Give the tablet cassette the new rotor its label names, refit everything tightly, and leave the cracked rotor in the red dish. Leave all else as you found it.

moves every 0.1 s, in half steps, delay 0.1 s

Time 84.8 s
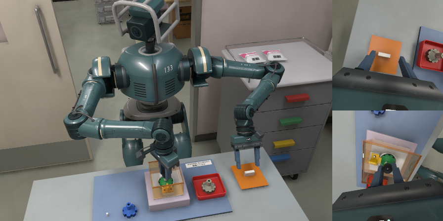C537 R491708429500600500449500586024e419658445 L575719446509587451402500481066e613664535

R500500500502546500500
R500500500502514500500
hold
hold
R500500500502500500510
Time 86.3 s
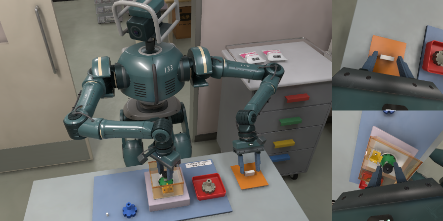C537 R491708428500600501420500560033e419658445 L577726445509587451402500482054e612665534

R500500500498386500500 L500510500500500500460
R500500500500386500500 L500502502500500500460
R500500500500386500500
R500500500500384498500 L500498500500500500460
R500500500498384498500 L500498500500500500460
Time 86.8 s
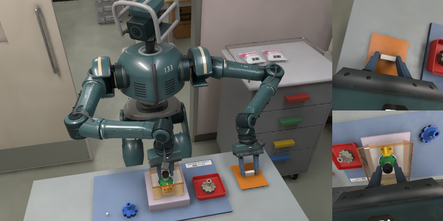C537 R491708428499600501407500463033e419658445 L577729445509587451402500482042e612666534

R500500500498386498500 L500500498500500500490
R500500500498386500500 L500500500500500500490
R500500500500386500500 L500500500500500500490
R500500500500386500500
R500500500500386498500
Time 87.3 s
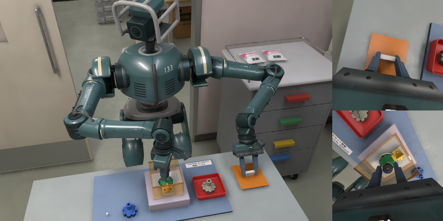C537 R491708429500600500484500401033e419658445 L577729445509587451402500482039e612666534

R500500500500386498500
R500500500498386500500
R500500500498386500500
R500500500500386500500
R500500500500386500500
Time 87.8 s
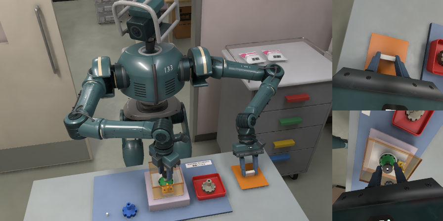C537 R491708429500600500576500435033e419658445 L577729445509587451402500482039e612666534

R500500500500386498500
R500498500498386498500
R500500500498386500500
R500500500498386500500
R500500500500386500500
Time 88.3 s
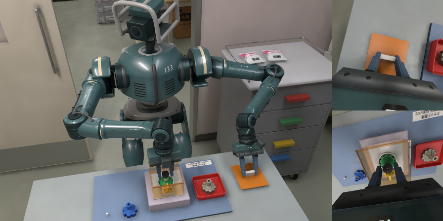C537 R491708428500600500595500530033e419658445 L577729445509587451402500482039e612666534

R500500500500386500500
R500500500500410500500
R500500500500454500500
R500500500500486500500
hold
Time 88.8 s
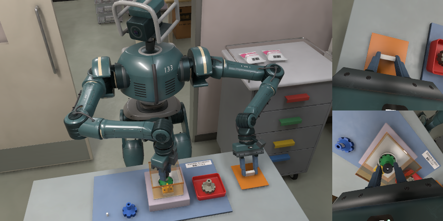C537 R491708428500600501544500590033e419658445 L577729445509587451402500482039e612666534

R500500500500500500467
hold
hold
hold
hold
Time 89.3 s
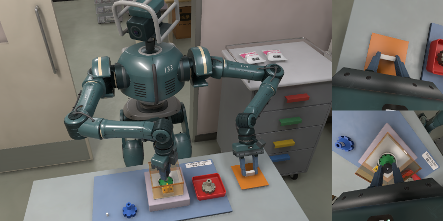C537 R491708429500600501543500591024e419658445 L577729445509587451402500482039e612666534

hold
R500500500500524500500
R500500500500566500500
R500500500500598500500
R500500500500608500500
R500500500502610500500e498496500
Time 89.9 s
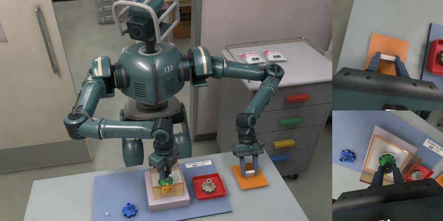C537 R491708429500600500574500567024e419658445 L577729445509587451402500482039e612666534

R500500500502610500500
R500500500502610500500
R500500500502610500500
R500500500502610500500
R500500500502612502500
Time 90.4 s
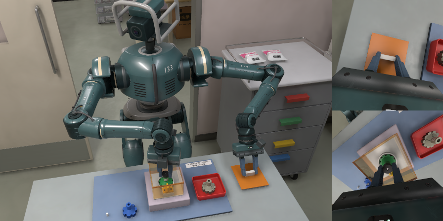C537 R491708428500600500597500475024e419657445 L577729445509587451402500482039e612666534

R500500500502612502500
R500500500502610500500
R500500500502610500500
R500500500502610502500
R500500500502610502500
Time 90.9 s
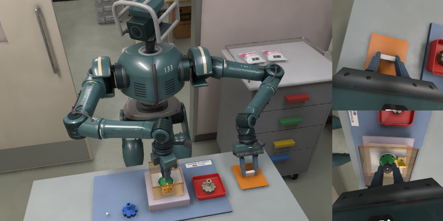C537 R491708429500600500533500406024e418658445 L577729445509587451402500482039e612666534

R500500500502610500500
R500500500502610500500
R500500500502610500500
R500500500502610500500
R500500500502610500500
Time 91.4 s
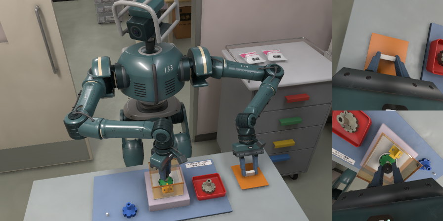C537 R491708429500600500439500420024e419658445 L577729445509587451402500482039e612666534

R500500500502612500500
R500500500502612500500
R500500500502610500500
R500500500502610500500e498494500
R500500500502610500500
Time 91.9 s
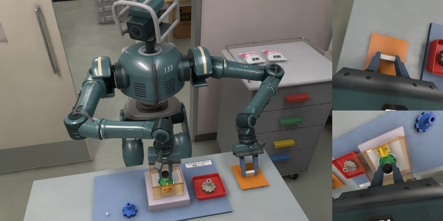C537 R491708429500600500400500507024e419658445 L577729445509587451402500482039e612666534

R500500500500610500500
R500500500502610500500
R500500500502612500500
R500500500502590500500
R500500500500548500500
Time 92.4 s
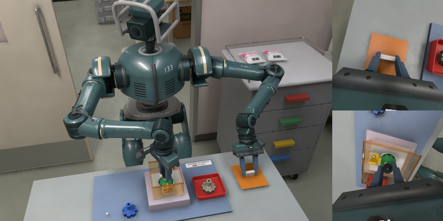C537 R491708429500600501449500586025e419657445 L577729445509587451402500481039e612666534

hold
hold
hold
R500500500500504502516 L500484500
L500466500
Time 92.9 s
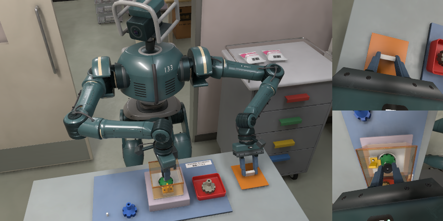C537 R491708429501600500467500595024e419657445 L577729445509587451402500482039e612666534

R500500500500502500500 L500436500
R500498500 L500412500
R500486500 L498398500
R498468500 L492396497
R486448501498494502500 L472402494e498482470
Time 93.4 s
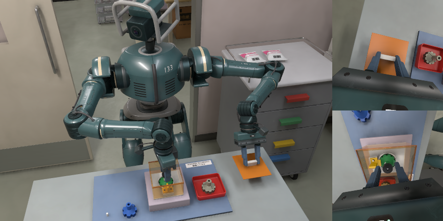C537 R491707428500600501469500595040e419657445 L577711445509587451402500481039e613662535

R472438500496486504500 L447414490
R452452500493478507500 L421440484500502498500
R438474499491470509500 L407466480
R430488498489466511500 L397486478
R430488498489466511500 L395494478
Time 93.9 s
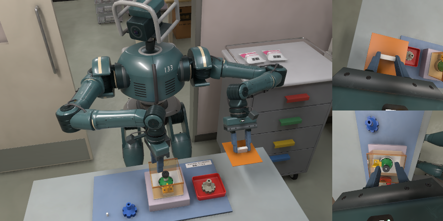C537 R482695428496600496455502589040e412650446 L562692442509587451402500482039e610660520

R432488501489468511500 L395500480e450496400
R430490500489468511500 L395500480
R430488500489466511500 L393500479
R430488498489466511500 L393500479
R432488499489466511500 L395500480
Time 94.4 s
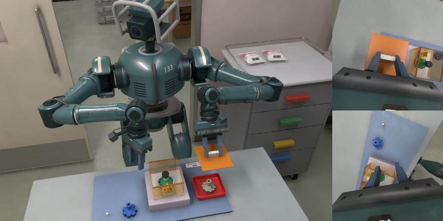C537 R464692428490598483430505571040e397648450 L534691436509587451402500482039e596660493

R432490499489468509500 L395500478
R432488499489468509500 L393498477
R432488499489468511500 L393500479
R434488501489466511500 L399504480
R436488501489468511500 L409512481
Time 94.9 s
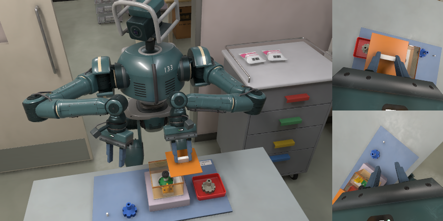C537 R446689428488595470412504547040e380647458 L506691430509587451402500482039e573660474

R446490500491474509500 L441522489
R460492499493480507500 L472526496
R480494498 L496520500
R494498500
R500500500500500500500
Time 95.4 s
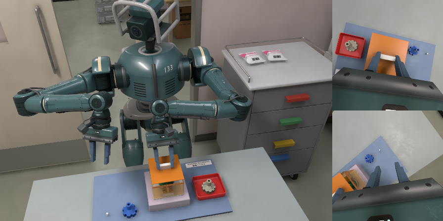C537 R434687428489592461404500527040e369648467 L493696427509587451402500482039e561661469

hold
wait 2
L498508500
L498516500
L498518500
L500516500
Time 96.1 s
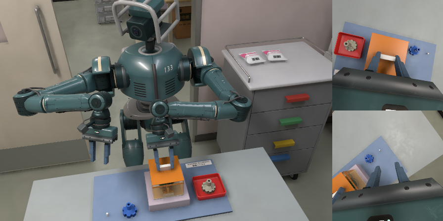C537 R434687428489592461404500527040e369648467 L493698427509587451402500482039e561662469

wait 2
L500504500
hold
L500504500500500500525
L500502500
L500498500
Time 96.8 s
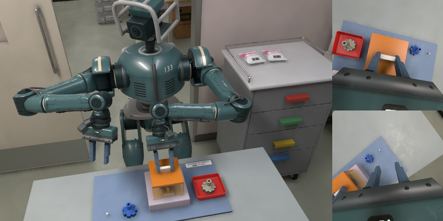C537 R434687428489591461404500527040e369648467 L493700427509587451402500482042e561664469

L502498500
L500496500
L500486504
L501470510
L516450523502502500500e518462503
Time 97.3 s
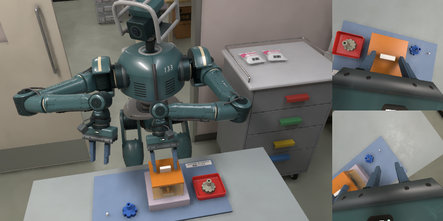C537 R434687428489592461404500527040e369648467 L493699428509587451402500482064e561663469

Re498494502 L535438533502506500500e543440517
L561442543504510500500e568450530
L579454546504512500500e583468543
L585468545506512500500
L581470541506512500500
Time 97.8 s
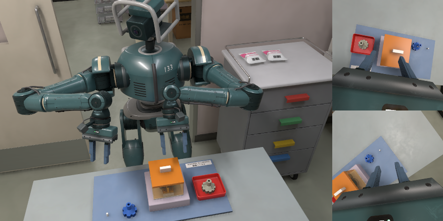C537 R434687428489591461404500527040e369647468 L504685437505588452401500488064e574653474

L562476533504510498500
L540486521502506498500
L519494510502504500500
hold
hold
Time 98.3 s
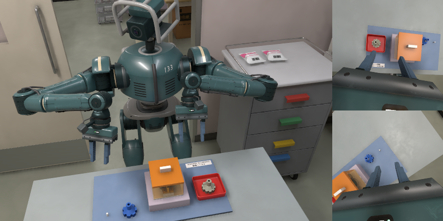C537 R434687428489592461404500527040e369647468 L518680444502589454400500496064e588652485

hold
hold
hold
hold
hold
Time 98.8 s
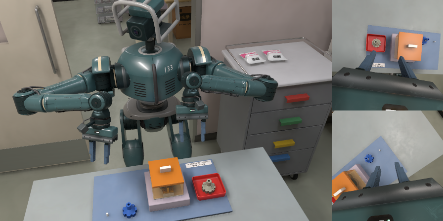C537 R434687428489592461404500527040e369647468 L518680444501589455400500496064e588652485

hold
hold
hold
hold
hold
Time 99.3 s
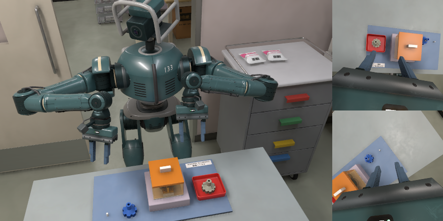C537 R434687428489592461404500527040e369647468 L518680444501589455400500496064e588652485

done
